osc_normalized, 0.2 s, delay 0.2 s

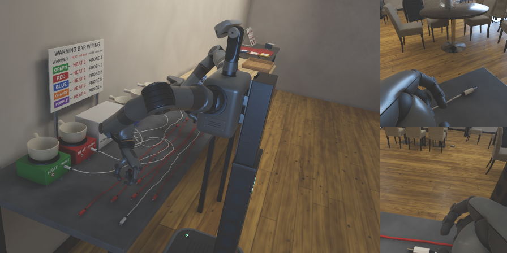R 222 -333 48, 1 -51 -86, -98 18 -12, 9, tips 17 28 107, 25 64 109, 6 44 75, -13 41 66. L 296 451 83, 16 48 -86, 99 -13 11, 9, tips 17 -29 108, 26 -64 109, 6 -44 75, -13 -40 66. Base. Camera -207 1378 827, 25 -88 -41, -93 -33 13

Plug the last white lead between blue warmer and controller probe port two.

[0.000, 0.000, 0.000, 0.000, 0.000, 0.000, 0.81, 0.000, 0.000, 0.000, 0.000, 0.000, 0.000, 0.000, 0.000, 0.000, 0.000, 0.000, 0.000, -0.120, 0.127, -0.071, 0.006, -0.012, 0.156, 0.81, 0.000, 0.000, 0.000, 0.000, 0.000, 0.000, 0.000, 0.000, 0.000, 0.000, 0.000, 0.000, 0.000, 0.000, 0.000]
